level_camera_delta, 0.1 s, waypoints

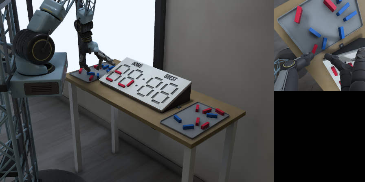R -259 740 1886, 13 99 10, 97 -15 20, 33, tips 0 -29 176, 30 121 160, 0 27 178, -30 125 157. Base. Camera 822, 0 43 90, 100 -1 0

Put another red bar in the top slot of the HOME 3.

R433509571493527511500t500499500i500504496m500500500r500500500 B500500501
